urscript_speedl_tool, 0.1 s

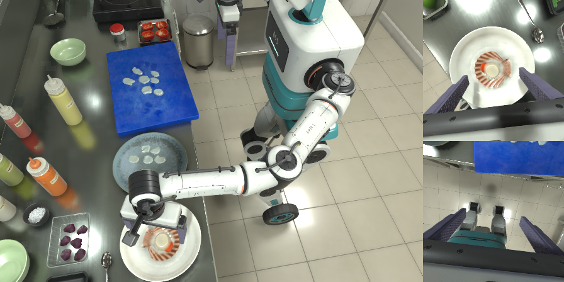R 47 645 827, 0 100 0, -17 0 99, 128. L -139 801 253, -3 100 -4, -98 -3 18, 120. Camera 885, 0 82 57, 100 0 0

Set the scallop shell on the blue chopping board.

speedl(in_tool([0.000, 0.000, 0.000, 0.00, 0.00, 0.00]), a=5) # right
rq_move(0) # right
speedl(in_tool([-0.002, 0.000, 0.125, 0.04, -0.08, 0.03]), a=5) # left
rq_move(16) # left
